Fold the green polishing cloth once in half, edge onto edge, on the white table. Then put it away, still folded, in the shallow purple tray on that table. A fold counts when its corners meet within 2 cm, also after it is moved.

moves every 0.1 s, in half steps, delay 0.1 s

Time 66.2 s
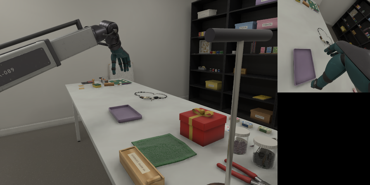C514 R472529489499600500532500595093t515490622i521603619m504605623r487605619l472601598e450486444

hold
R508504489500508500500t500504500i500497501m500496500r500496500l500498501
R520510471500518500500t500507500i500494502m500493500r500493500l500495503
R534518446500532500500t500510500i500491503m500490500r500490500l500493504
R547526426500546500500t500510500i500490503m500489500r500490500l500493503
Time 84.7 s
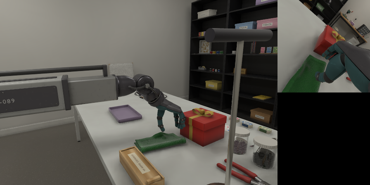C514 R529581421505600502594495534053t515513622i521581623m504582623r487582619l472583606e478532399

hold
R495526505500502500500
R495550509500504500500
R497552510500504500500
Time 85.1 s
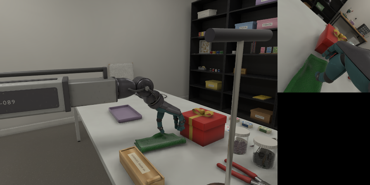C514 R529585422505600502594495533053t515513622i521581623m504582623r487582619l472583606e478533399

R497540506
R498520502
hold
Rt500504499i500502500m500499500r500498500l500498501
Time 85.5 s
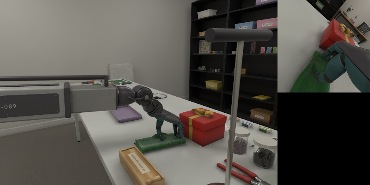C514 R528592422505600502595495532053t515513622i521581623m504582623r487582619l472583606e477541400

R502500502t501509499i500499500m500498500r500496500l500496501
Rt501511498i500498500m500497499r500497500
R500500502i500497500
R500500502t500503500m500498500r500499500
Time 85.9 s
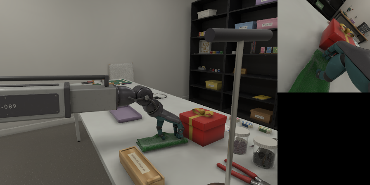C514 R528592423505600502595495532041t516523621i521580623m504579622r487579619l472580607e477541400

R500504502t500499501r500498500l500499500
R500506502m500498501l500498500
R500506502r500496500l500497501
R500508502t499498500
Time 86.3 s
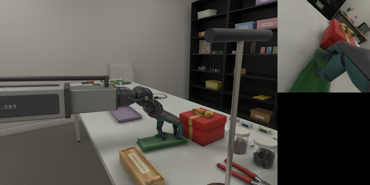C514 R528593423505600502595495532040t516523621i521579623m504577623r487577619l472578607e477541401

R500508502m500499500r500497500l500498500
R500508502
Rt500497501
hold
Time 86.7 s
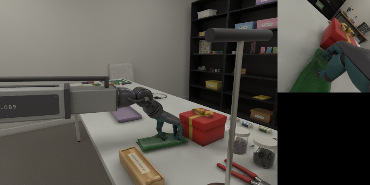C514 R528593423505600502595495532040t515523621i521579623m504577623r487573619l472575607e478542401

hold
Rt500503500i500497500m500498500
Rt501515496i500490499m500494498
Rt503527491i500484498m500491498
Rt504530488i500480496m500487497r500498500l500497501
Ri500484496m500489498r500494500l500494501
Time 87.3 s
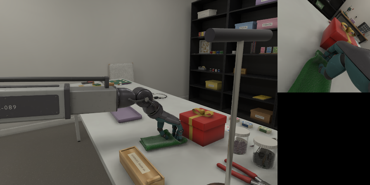C514 R528594423505600502595495532012t517542616i521568622m504570621r487573619l472575607e478542401

R500504500t501513495i500487497m500491499r500493500l500492500
Ri500486497m501492499r500494500
Rt501514494i499485496m501492498r500495500l501495500
Rt501515492i499484495m500491497r500495500l500496500
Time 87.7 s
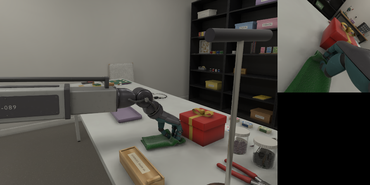C514 R529594423505600502595494532003t518546615i521565622m504564622r487566619l472567608e478542401

Rt501516492i499483495m500491497r500496500l500496500
Rm500490497
Rt502515493r500498500
Rr500498500l500499500
Rt501514493i500483496l500499500
Rm501491497
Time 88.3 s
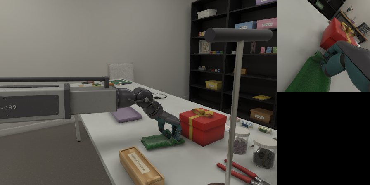C514 R529594423505600502595494532002t517547616i520566622m504563622r487561620l472563608e478542401

R498496502r500499500l500499500
R496484501t501514493m501490497r500498500l500499500
R490462501500500502500m500490497l500498500
R484436500500498502500
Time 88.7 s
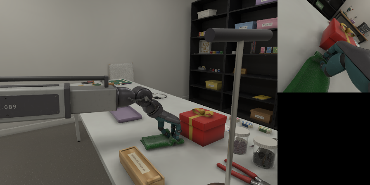C514 R528592423505600502595495532002t518546616i521565623m504563623r487560620l472561608e477541401

R475418503500494502500t501515493
R471408508499492504500i499483495r500499500
R466404513497486504500m501490496
R461404521497482506500i500482495
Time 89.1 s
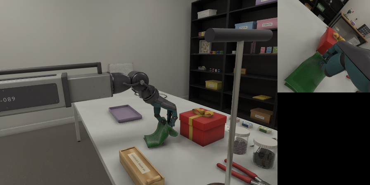C514 R523576423503600502593496535002t518546617i521565623m504562623r487558620l472560608e474527400

R457416532497474506500
R455426546497464504500
R458446557499456504500t500516492l500499500
R460472565499454504500r500499500
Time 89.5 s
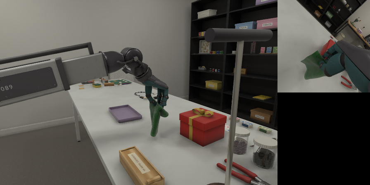C514 R514557429501600500585499553002t519546617i521565623m504562623r487558620l472560608e469510402

R466492568500452502500
R468498570502450500500
R468500570502450500500
R468502572500450502500
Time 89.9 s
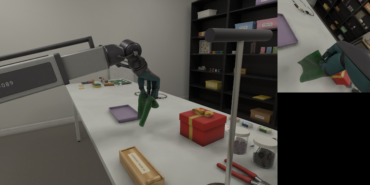C514 R505553445500600500558500581001t520547617i521565623m504561623r487557620l472559608e470507410

R468502572500450502500m500491496
R470502570502452500500
R468502568502452500500
R468504568500452502500
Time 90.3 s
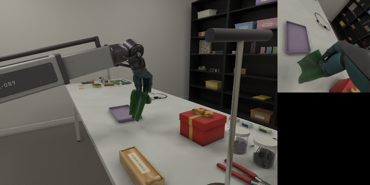C514 R499553458500600500529500596001t521547617i521565623m504560623r487557620l472559608e473506418

R468502570500450502500t498515492
R470502570502450500500
R470502568505452497500
R469502562509456491500
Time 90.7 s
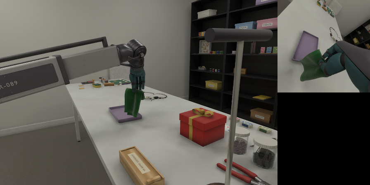C514 R492553472500600500493500600000t522547617i521565623m503559622r487557620l472559608e477506431

R472500553512462488500i499481495
R478500543512470488500m501493497
R483500534509476491500l501499500
R488500527505482495500t497515492m501493497r500499500
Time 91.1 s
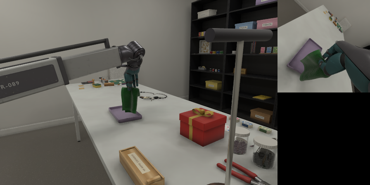C514 R486553484507599508465495594000t523548617i521566623m504558622r487557620l472559608e476507440

R494500517500488498500
hold
Rt496516492i500480495
hold
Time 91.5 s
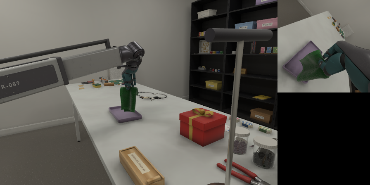C514 R485553488509599510456495590000t523548617i520566623m504558622r487556620l473558608e476507444

Rm500493497l500499500
Rr500499500
hold
R500500500m501493497
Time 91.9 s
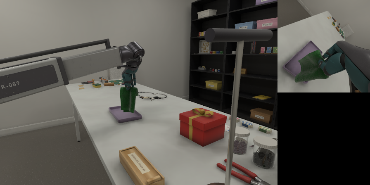C514 R485553487509599510456494590000t523548617i521565623m504557622r487556620l473557607e476507444

hold
hold
hold
hold
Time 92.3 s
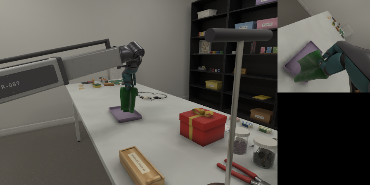C514 R485553487509599510456494590000t523547617i521565623m504557622r487555620l473557607e476507444

hold
hold
hold
hold
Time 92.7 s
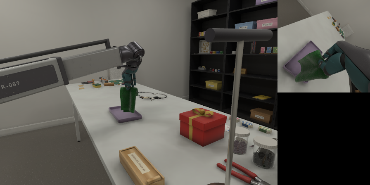C514 R485553487509599510456494590000t523547617i521565623m504557622r487555620l473557607e476507444

hold
hold
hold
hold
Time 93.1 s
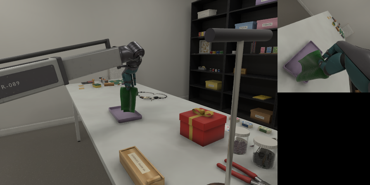C514 R485553487509599510456494590000t523547617i521565623m504557622r487555620l473557607e476507444

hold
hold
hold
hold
